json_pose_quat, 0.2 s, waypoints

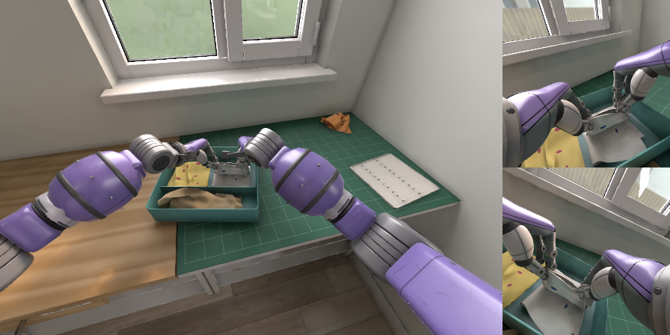R 624 54 81, 15 23 -96, 98 10 18, 0, tips 14 39 126, 19 53 126, 4 53 126, -13 47 122. L 614 140 80, 14 -42 -90, -98 4 -17, 0, tips 15 -40 125, 22 -51 126, 6 -52 127, -13 -47 121. Base. Head 2 45. Camera 168 3 514, 71 3 -71, 4 -100 0
{"right": {"position": [0.624, 0.054, 0.081], "rotation": [0.019, -0.657, -0.742, -0.135], "gripper": 0.000, "thumb": [0.014, 0.039, 0.126], "index": [0.019, 0.053, 0.126], "middle": [0.004, 0.053, 0.126], "ring": [-0.013, 0.047, 0.122]}, "left": {"position": [0.614, 0.140, 0.080], "rotation": [0.092, 0.663, -0.714, 0.205], "gripper": 0.000, "thumb": [0.015, -0.040, 0.125], "index": [0.022, -0.051, 0.126], "middle": [0.006, -0.052, 0.127], "ring": [-0.013, -0.047, 0.121]}, "base": [0.000, 0.000, 0.000], "head": [0.036, 0.784]}

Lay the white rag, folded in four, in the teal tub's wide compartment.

{"right": {"position": [0.614, 0.053, 0.071], "rotation": [0.021, -0.660, -0.740, -0.126], "thumb": [0.017, 0.063, 0.117], "index": [0.019, 0.039, 0.121], "middle": [0.005, 0.046, 0.123]}, "left": {"position": [0.605, 0.140, 0.070], "rotation": [0.098, 0.662, -0.715, 0.202], "thumb": [0.019, -0.074, 0.106], "index": [0.018, -0.028, 0.115], "middle": [0.005, -0.039, 0.120]}, "head": [0.034, 0.784]}
